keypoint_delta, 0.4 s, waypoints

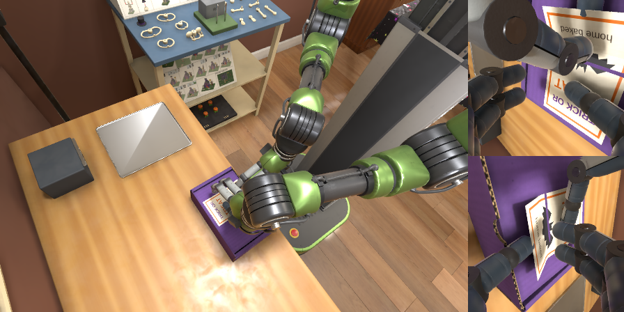R 93 612 260, -60 68 -43, -55 -73 -40, 17, tips 0 -19 145, 12 14 146, -12 15 147. L 39 607 236, -41 72 56, 42 69 -59, 34, tips 0 25 145, 12 -26 146, -12 -26 146. Base. Camera 1486, 9 86 51, 99 -11 0

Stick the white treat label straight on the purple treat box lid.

R507501507495495496501501500t500503500i500501500m500500500 L500505500507510492495490509t500513502i500500500m500500500 B500500500
